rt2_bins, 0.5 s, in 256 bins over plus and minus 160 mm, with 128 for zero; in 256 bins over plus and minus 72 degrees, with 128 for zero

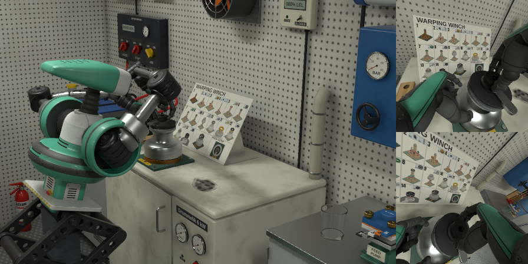R 478 102 1008, 1 -1 -100, 76 -64 1, 42, tips 12 17 124, 24 73 126, 6 73 125, -10 43 56, -22 42 51. L 477 175 946, -2 -72 -70, -100 1 2, 44, tips 15 -6 124, 15 -87 125, 7 -43 74, -10 -40 66, -21 -39 60. Base. Camera -661 -1765 1595, 55 78 -29, 82 -58 0

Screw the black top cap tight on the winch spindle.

0 128 128 128 128 128 128 183 127 120 130 128 131 128 128 131 129 128 128 128 128 128 128 128 128 128 128 128 128 137 128 128 128 128 128 128 128 128 128 128 128 128 128 128 128 128 128 128
